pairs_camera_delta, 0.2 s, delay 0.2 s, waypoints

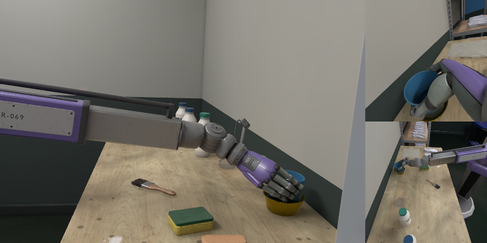R 277 160 842, 76 54 36, 32 18 -93, 90, tips 16 -9 122, 21 100 120, 4 91 123, -12 91 120, -27 91 103. Camera 1290, 4 -98 -19

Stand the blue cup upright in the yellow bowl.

position x=+1 y=-1 z=+1 rotation rx=+0.0 ry=+0.0 rz=+0.1 grip=+3 thumb thumb_x=+0 thumb_y=-2 thumb_z=+0 index index_x=+0 index_y=+1 index_z=+0 middle middle_x=+0 middle_y=+3 middle_z=+0 ring ring_x=+0 ring_y=+3 ring_z=+0 little little_x=+0 little_y=+1 little_z=-1
